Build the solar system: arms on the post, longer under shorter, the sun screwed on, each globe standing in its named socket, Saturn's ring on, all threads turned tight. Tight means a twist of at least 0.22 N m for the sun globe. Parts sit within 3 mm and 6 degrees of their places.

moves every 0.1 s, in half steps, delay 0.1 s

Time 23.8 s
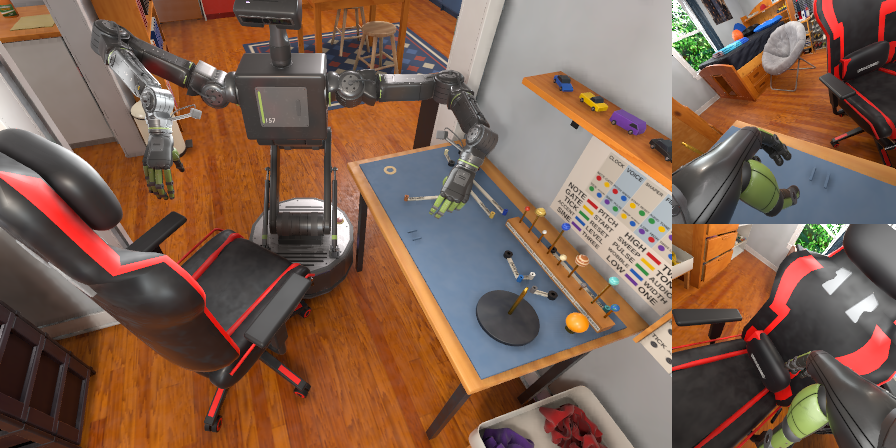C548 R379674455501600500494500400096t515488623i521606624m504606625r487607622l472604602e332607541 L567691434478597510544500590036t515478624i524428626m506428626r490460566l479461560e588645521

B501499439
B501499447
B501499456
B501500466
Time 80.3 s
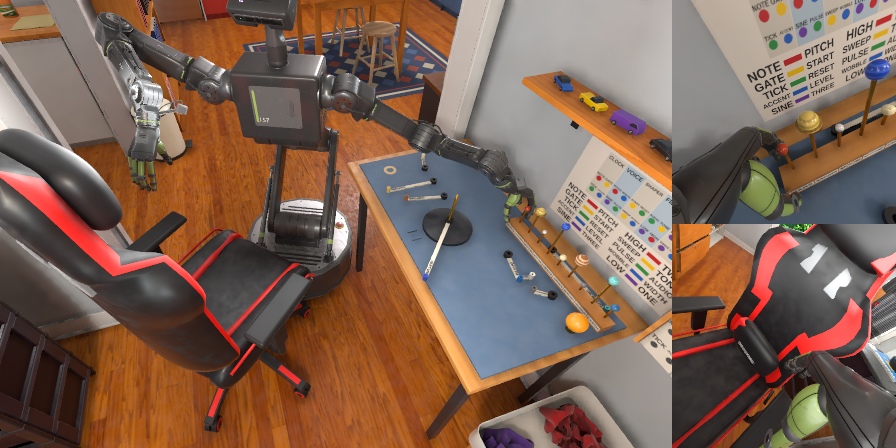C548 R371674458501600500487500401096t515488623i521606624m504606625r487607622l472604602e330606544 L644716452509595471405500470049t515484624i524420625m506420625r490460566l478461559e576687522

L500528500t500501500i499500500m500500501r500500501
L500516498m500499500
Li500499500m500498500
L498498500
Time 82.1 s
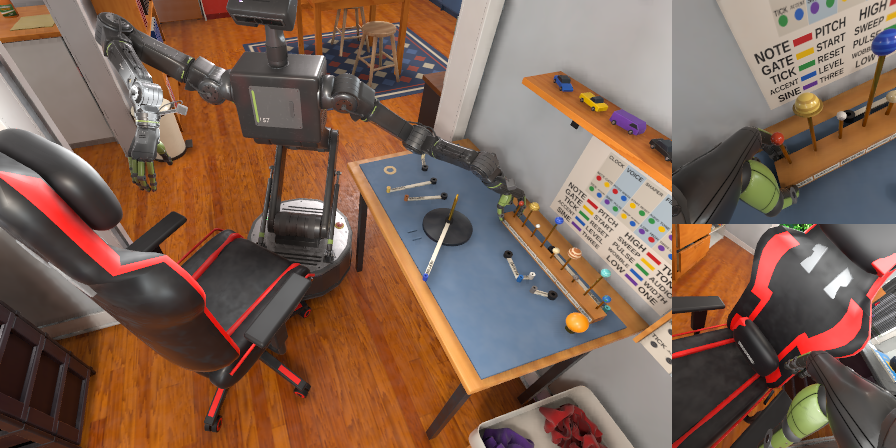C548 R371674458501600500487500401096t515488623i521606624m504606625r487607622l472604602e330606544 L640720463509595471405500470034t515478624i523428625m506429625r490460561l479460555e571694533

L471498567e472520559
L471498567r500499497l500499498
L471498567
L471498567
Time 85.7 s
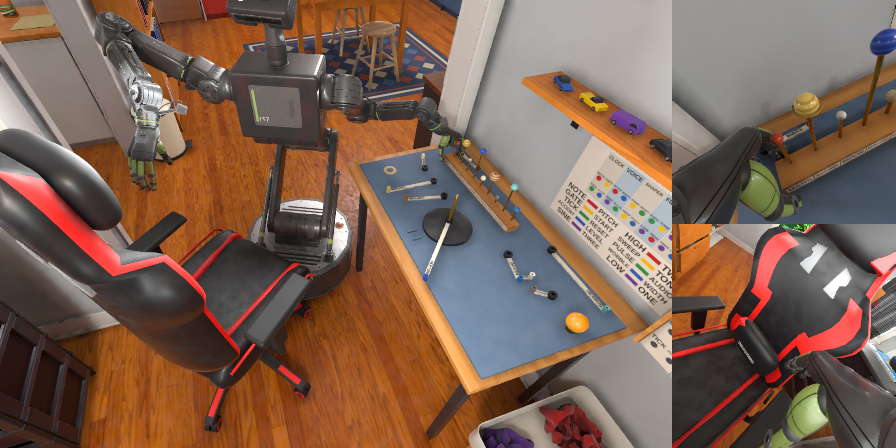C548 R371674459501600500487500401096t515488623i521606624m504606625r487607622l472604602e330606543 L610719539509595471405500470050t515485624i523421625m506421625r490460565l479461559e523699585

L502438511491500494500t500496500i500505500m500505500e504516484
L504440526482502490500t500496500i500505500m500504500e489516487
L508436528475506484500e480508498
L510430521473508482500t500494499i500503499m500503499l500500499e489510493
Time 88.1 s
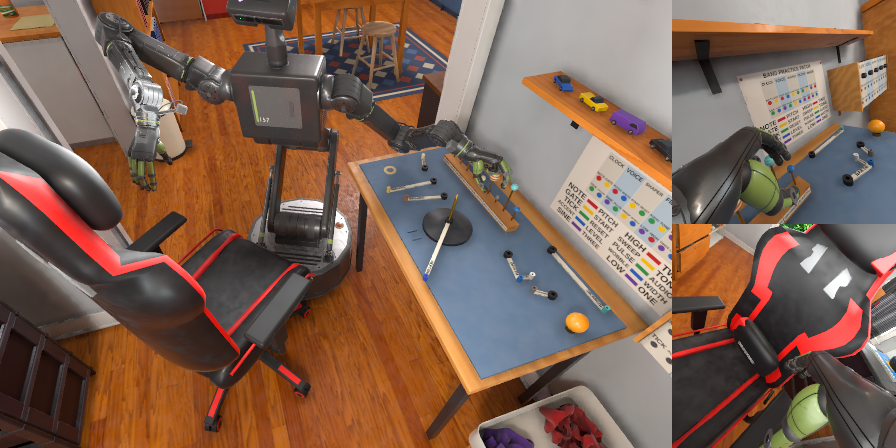C548 R371674459501600500487500401096t515488623i521606624m504606625r487607622l472604602e330606544 L620689453532583454409541510036t515479625i523428625m506428625r490460566l478461560e565700537

L517546405517494514500e538464421
L522548411520496519500e537456416
L525546424521500523500e532450421
L526542438523502526500
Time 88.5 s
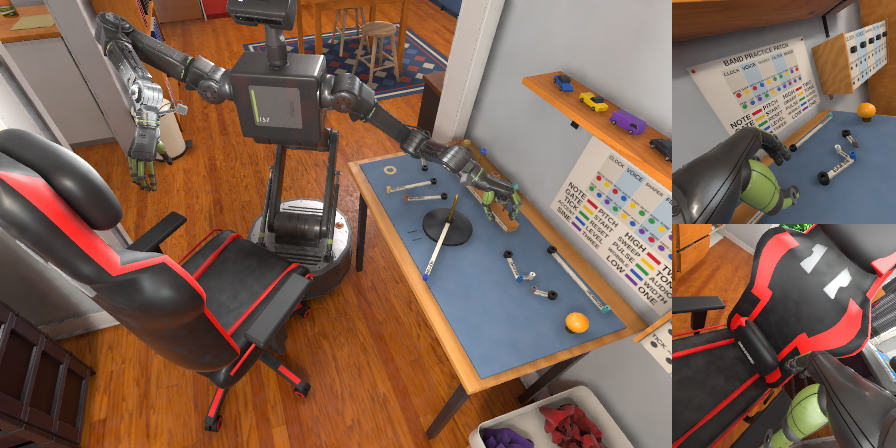C548 R371674458501600500487500401096t515488623i521606624m504606625r487607622l472604602e330606544 L624700433524592469405529512036t515479625i523428625m506428625r490460566l478461560e573690518

L526536450525506526500
L523532460525508524500
L519524469522508521500
L513522478518510518500
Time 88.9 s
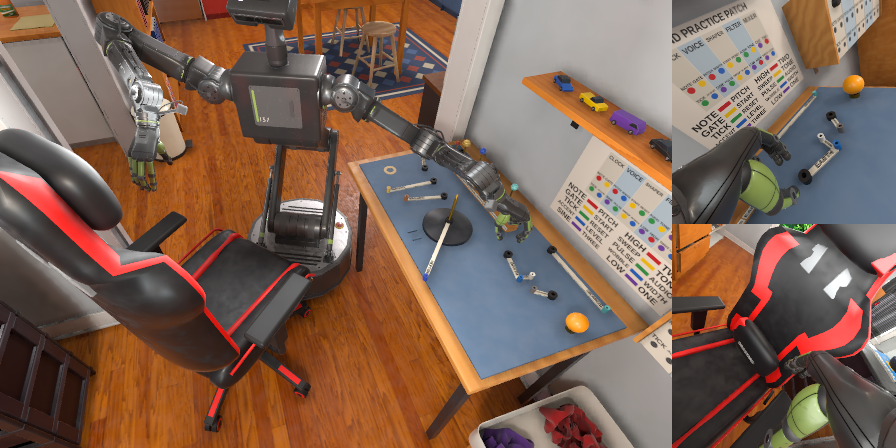C548 R371674458501600500487500401096t515488623i521606624m504606625r487607622l472604602e330606543 L629709423506599487402508519036t515479625i523428625m506428625r490460566l478461560e576680503

L505530487510508510500
L499538494
L498528500
hold
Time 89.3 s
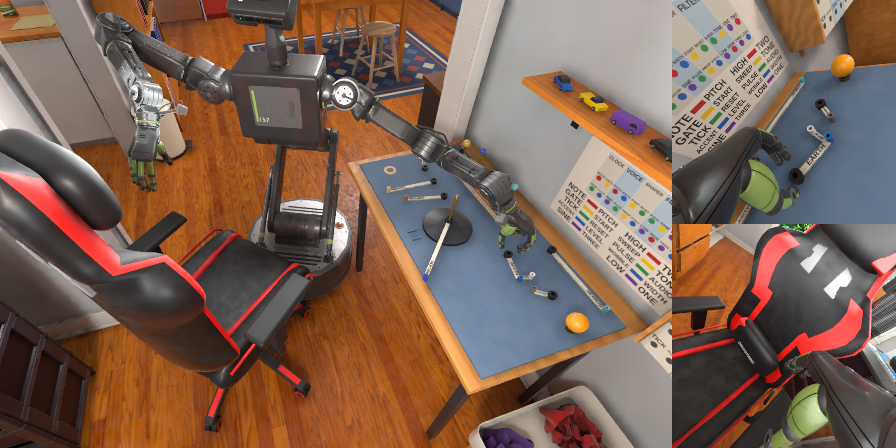C548 R371674458501600500487500401096t515488623i521606624m504606625r487607622l472604602e330606543 L630716421499600494403500523036t515479625i523428625m506428625r490460566l478461560e574680499

hold
hold
L498510500t500498499i500502500m500502500
L500520498t500494499r500500499l501500499
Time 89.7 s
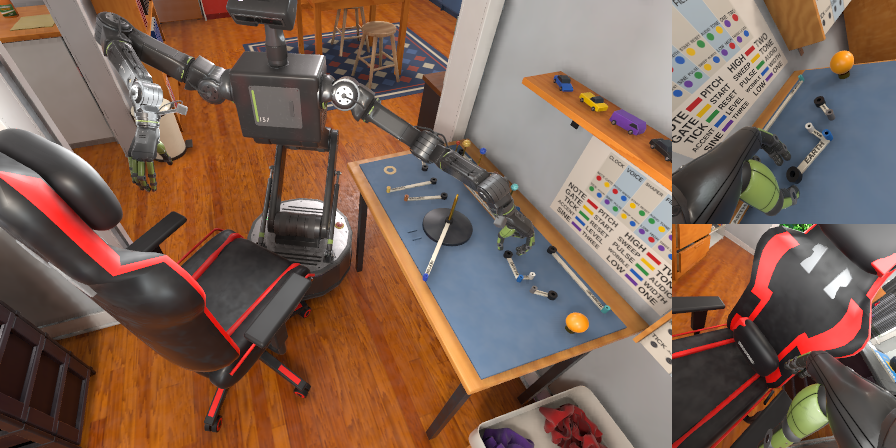C548 R371674458501600500487500401096t515488623i521606624m504606625r487607622l472604602e330606543 L630717421499600493403501523036t515479625i523428625m506428625r490460566l478461560e574680499

L502522500t500499500
L500516500500500500500t500494500i500501500m500501500
L498510500t500502500
Lr500500501
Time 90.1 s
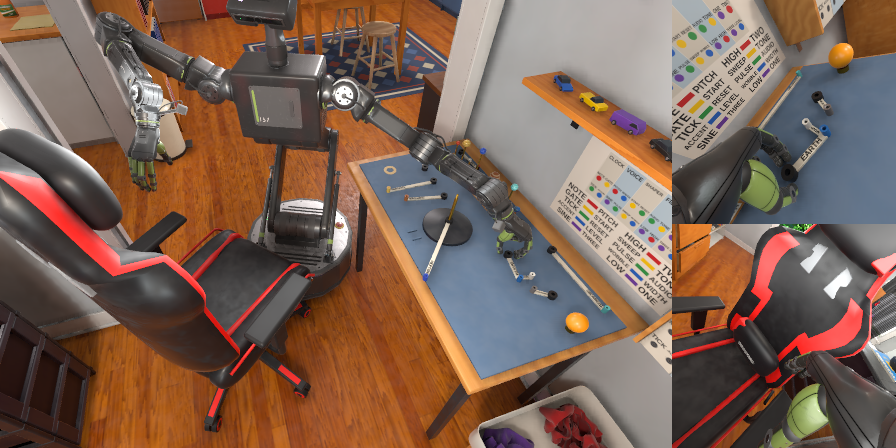C548 R371674458501600500487500401096t515488623i521606624m504606625r487607622l472604602e330606543 L630722421499600494403500523029t515474624i523430625m506430625r490460566l479461559e573682499

Lt500503500i500499500
Lt500496500i500504500m500504500
Lt500496500
Lt500496500
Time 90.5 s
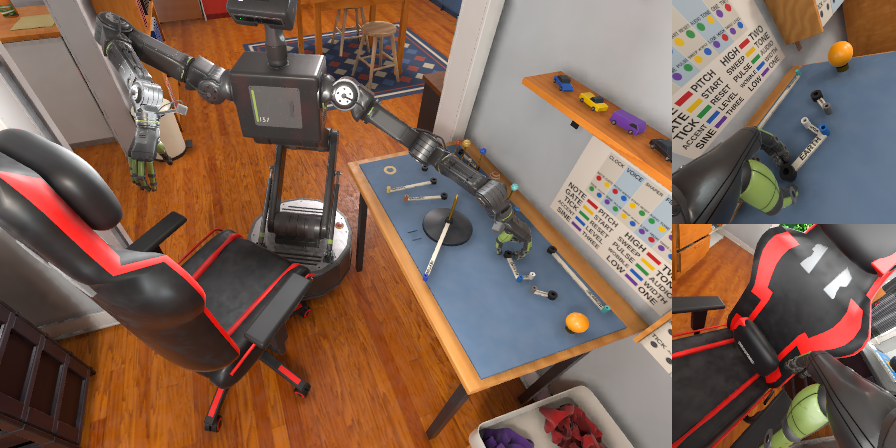C548 R371674458501600500487500401096t515488623i521606624m504606625r487607622l472604602e330606543 L630722421499600494403500523028t515474624i523432625m506431625r490460566l479461559e573682499

Lt500497500i500504500m500504500
Lt500497500i500504500m500504500
Lt500497500i500504500m500504500
Lt500497500i500505500m500504500
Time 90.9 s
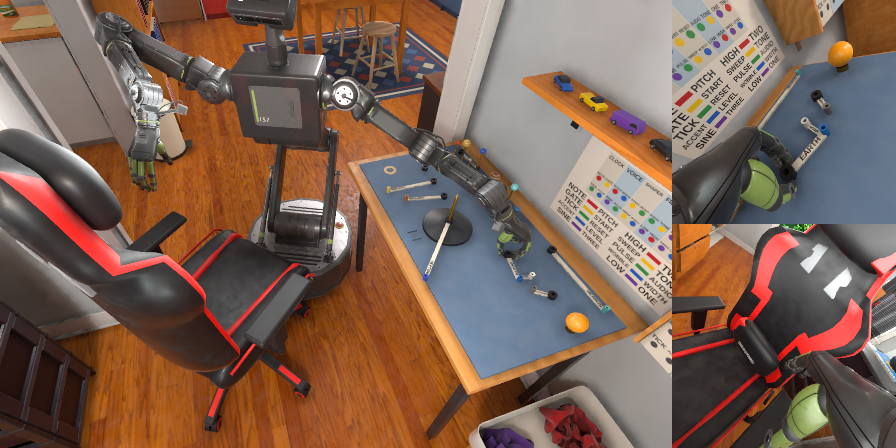C548 R371674458501600500487500401096t515488623i521606624m504606625r487607622l472604602e330606543 L630722421499600494403500523020t515471624i524436625m506436625r490460566l479461559e573682499

Lt500502500i500499500m500504500
Li500499500m500505500
Lt500495499i500503499m500501499r500500499
Lt501486497i499508498m500504498r500500498l500499498
Lt502478494i499511497m500506497r500500497l500500497
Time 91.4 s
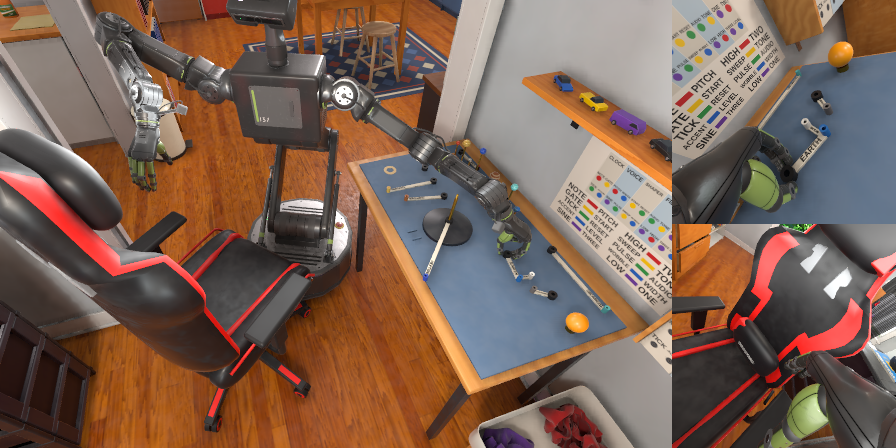C548 R371674458501600500487500401096t515488623i521606624m504606625r487607622l472604602e330606543 L630722421499600494403500523019t515471624i524438625m506438625r490460566l479461559e573682499

L500494500t501485496i499508498m500506498r500500497
L500470500r500500497l501500498
L498446502t501487496r500500497l501499498
L497444503500506500500r500500497l501499498
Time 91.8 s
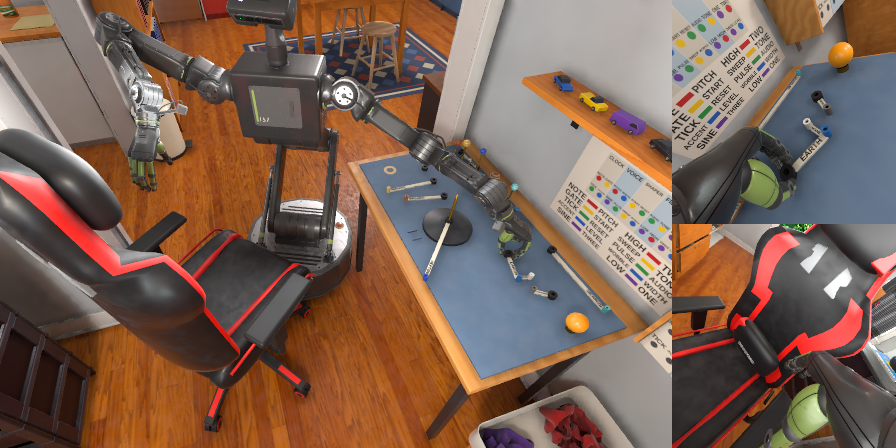C548 R371674458501600500487500401096t515488623i521606624m504606625r487607622l472604602e330606543 L630718421499600494403500523016t515469624i524438626m507438625r490460562l479461556e574680499

L495456505500512500500
L493470513500522500500t502487496r500500497l500500498
L489478520500530500500
L486486526500534500500
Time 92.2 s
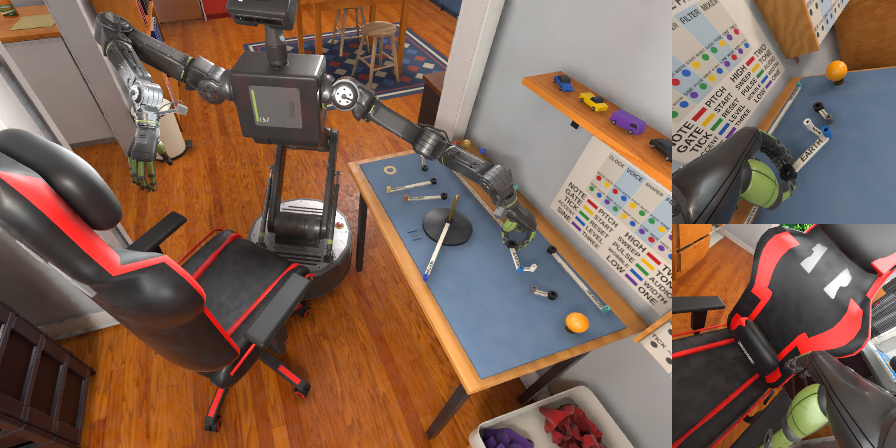C548 R371674458501600500487500401096t515488623i521606624m504606625r487607622l472604602e330606543 L629710424498600494406500535016t515469624i524438626m507438625r490460559l479460554e577678505

L484488525500534500500r500499498l500499498e512502548
L484492527500534500500
L486496528500534500500
L486500528502534500500t502487496r499499499l500499499
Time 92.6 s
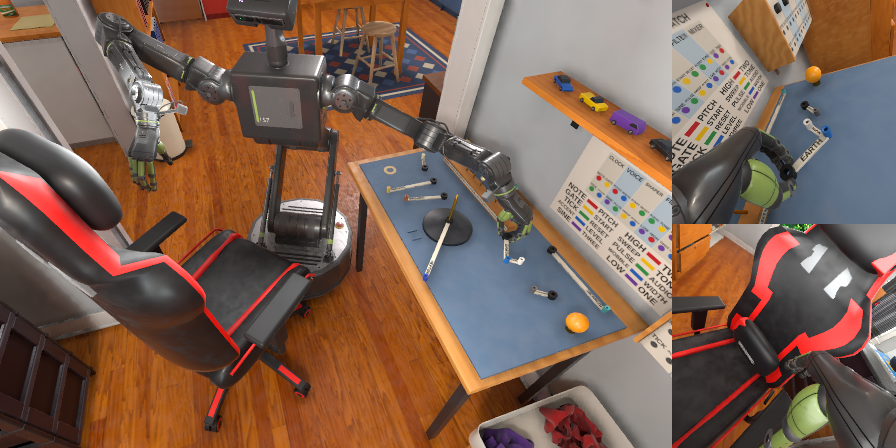C548 R371674458501600500487500401096t515488623i521606624m504606625r487607622l472604602e330606544 L626708430497600494419501558016t515469624i524438626m507438625r490459557l479459551e579680515

L486502528502534500500
L486506526500534500500
L486508524500534500500r500498499
L490512518500530500500
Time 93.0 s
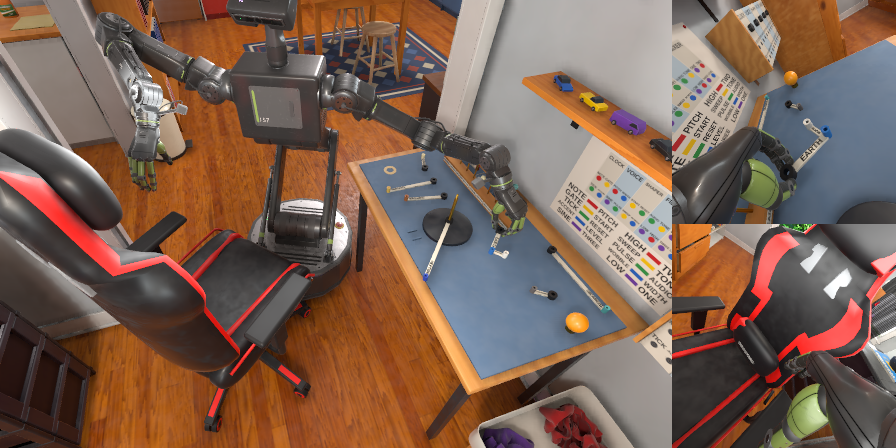C548 R371674458501600500487500401096t515488623i521606624m504606625r487607622l472604602e330606544 L624709436495600496437500578016t515469624i524438626m507438625r490459556l478458551e577684521

L493518513500524500500
L494534507502514500500
L498540502
L498526500
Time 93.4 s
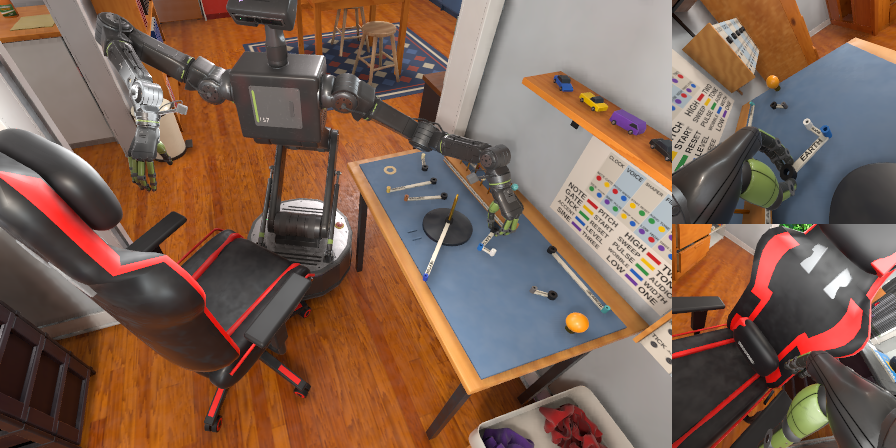C548 R371674458501600500487500401096t515488623i521606624m504606625r487607622l472604602e330606544 L622715438495600497449500586016t515469624i524438626m507438625r490457556l478458551e576687523

hold
hold
hold
L498498500
L498502500
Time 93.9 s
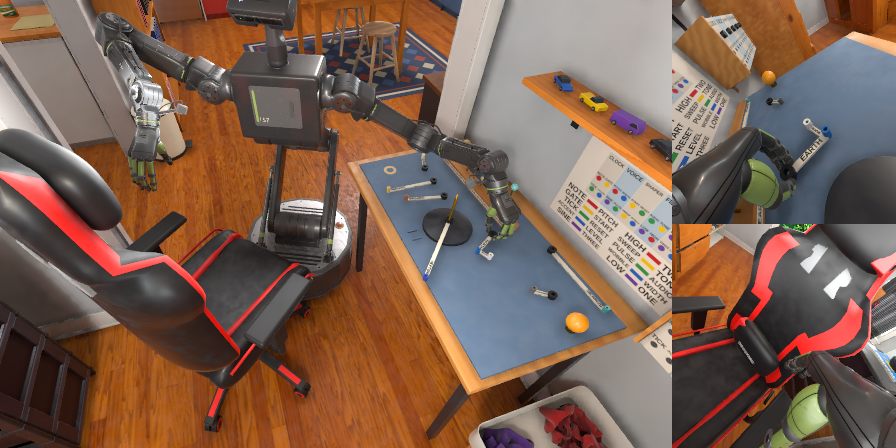C548 R371674458501600500487500401096t515488623i521606624m504606625r487607622l472604602e330606544 L622718438494600497449500586016t515469624i524438626m507438625r490457556l478458551e576687523

L498508500
L498510498
L498510498
L498508500
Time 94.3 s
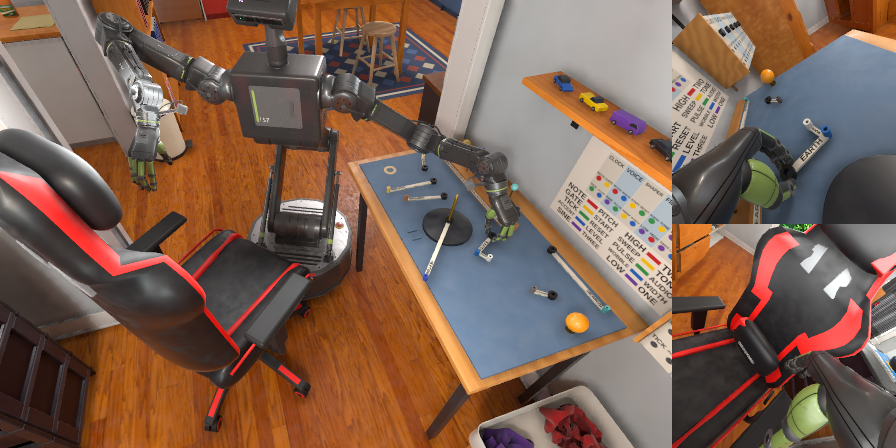C548 R371674458501600500487500401096t515488623i521606624m504606625r487607622l472604602e330606544 L622720438494600497449500586016t515469624i524438626m507438625r490457556l478458551e575688523

L500508500
L500510500t503487496i498509497
L498510500
L498510500
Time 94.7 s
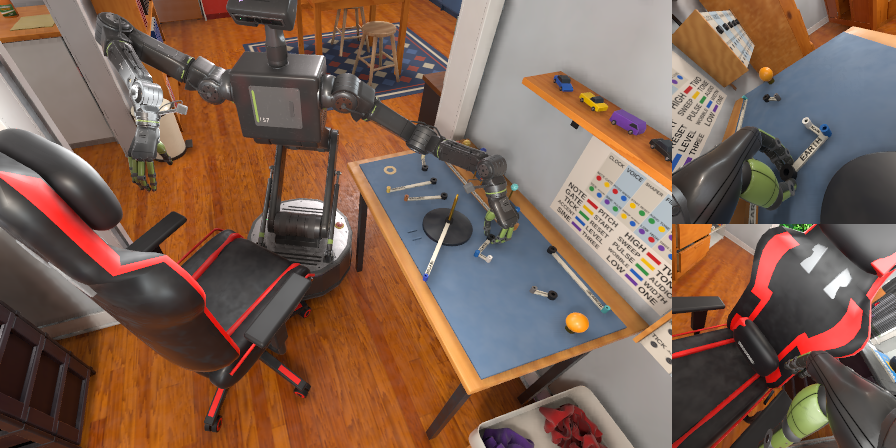C548 R371674459501600500487500401096t515488623i521606624m504606625r487607622l472604602e330606544 L622722438495600497449500586016t515469624i524439625m507438625r490457556l478458551e575689523

L498498500t503483495i498510497m499507497
hold
hold
hold
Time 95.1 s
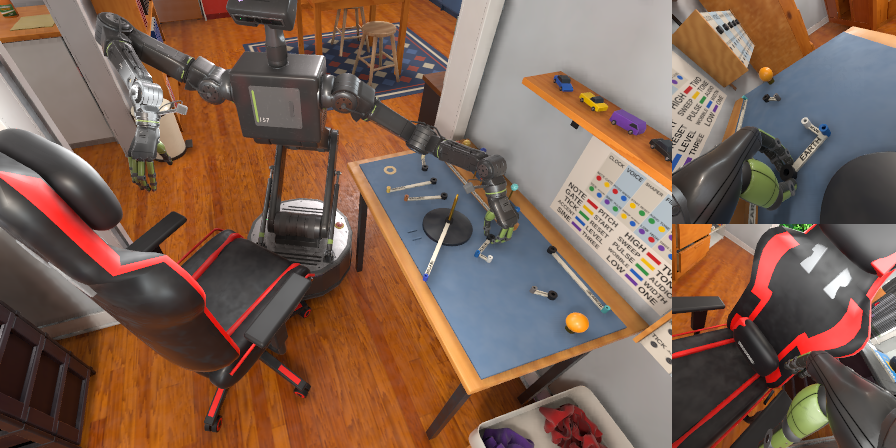C548 R371674458501600500487500401096t515488623i521606624m504606625r487607622l472604602e330606544 L622722438494600497449500586016t516469624i524439625m506439625r490457556l478458551e575689523

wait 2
Lt501491498i499505499m500503499
L498498500t500499500i500501500m500501500
Lt500502500i500498500m500498500
Lt500504500i500496500m500496500
Lt500508500i500490500m500491500r500501502l500501501
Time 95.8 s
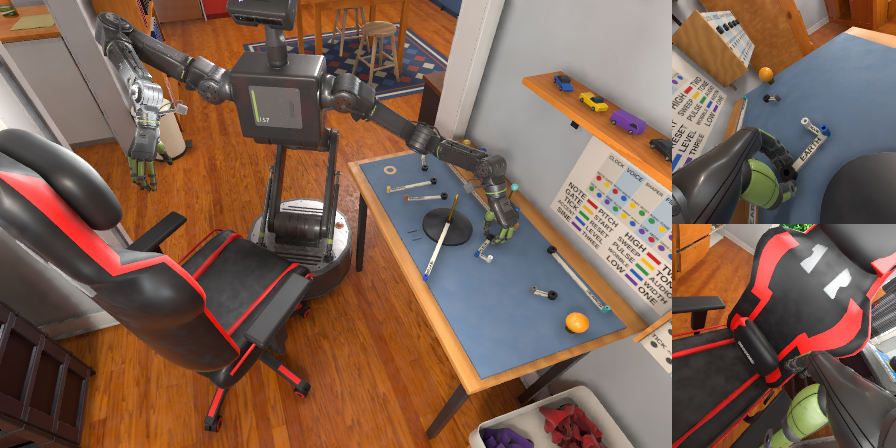C548 R371674458501600500487500401096t515488623i521606624m504606625r487607622l472604602e330606544 L622722438494600497449500586021t515472624i524437626m506437625r490457556l478458551e575689523

Lr500502504l500502504
L500496500l500501503
Lt500502500i499499500m500496501r500501506l501501505
Lm500499501
